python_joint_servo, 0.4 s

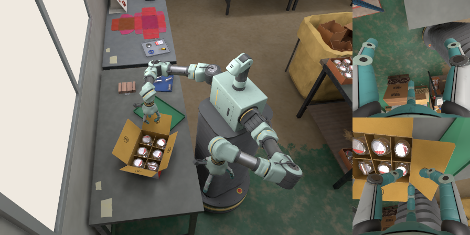R joints 81 47 -72 112 -138 128 -6, 463 -232 1050, 1 0 -100, -92 -40 -1, 41, tips 0 -28 147, 25 14 147, -25 14 147. L joints 138 62 -111 111 -108 129 -88, 383 344 1240, 0 0 -100, 0 -100 0, 142, tips 0 82 147, 71 -41 147, -71 -41 147. Torso joints 439. Base. Camera 773 745 2345, -28 -56 -78, -89 45 -1
right.servo_j([1.411, 0.815, -1.264, 1.949, -2.411, 2.231, -0.098])
right.gripper.move(0.041)
right.move_thumb(0.000, -0.028, 0.147)
right.move_index(0.025, 0.014, 0.147)
right.move_middle(-0.025, 0.014, 0.147)
left.servo_j([2.408, 1.082, -1.934, 1.940, -1.890, 2.250, -1.536])
left.gripper.move(0.142)
left.move_thumb(0.000, 0.082, 0.147)
left.move_index(0.071, -0.041, 0.147)
left.move_middle(-0.071, -0.041, 0.147)
torso.move(0.439)
base.move(0.000, 0.000, 0.000)

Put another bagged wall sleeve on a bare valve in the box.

right.servo_j([1.358, 1.142, -1.189, 2.117, -2.345, 2.221, -0.046])
left.servo_j([2.407, 1.081, -1.934, 1.940, -1.890, 2.250, -1.536])
